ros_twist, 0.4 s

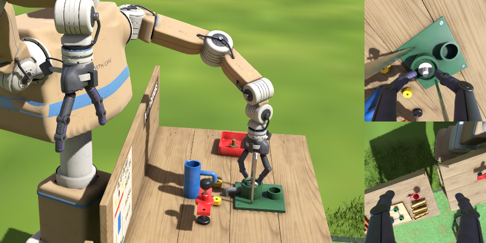R 343 -437 528, 3 0 -100, 0 100 0, 126, tips 0 -74 146, 0 74 147. L 460 355 82, 0 0 -100, 99 -17 0, 36, tips 0 27 146, 0 -26 146. Base. Camera 1000 -1351 1034, -39 83 -40, 90 44 3

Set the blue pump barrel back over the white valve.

right_twist: {linear: {x: 0.000, y: 0.000, z: 0.000}, angular: {x: 0.00, y: 0.00, z: 0.00}}
right_gripper: {position: 0.126}
right_thumb: {thumb_x: 0.000, thumb_y: 0.000, thumb_z: 0.000}
right_index: {index_x: 0.000, index_y: 0.000, index_z: 0.000}
left_twist: {linear: {x: -0.053, y: -0.029, z: 0.149}, angular: {x: 0.00, y: 0.00, z: 0.00}}
left_gripper: {position: 0.061}
left_thumb: {thumb_x: 0.000, thumb_y: 0.029, thumb_z: 0.000}
left_index: {index_x: 0.000, index_y: -0.028, index_z: 0.000}
cmd_vel: {linear: {x: 0.000, y: 0.000}, angular: {z: 0.000}}
